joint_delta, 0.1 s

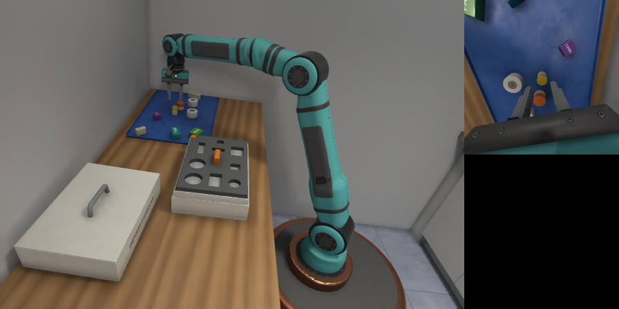R joints 19 21 78 0 81 51, 824 -261 910, 0 0 -100, 94 34 0, 36. Base. Camera 322 850 1442, 16 -82 -55, -96 -26 12

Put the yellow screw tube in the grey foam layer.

R499501505500494501500
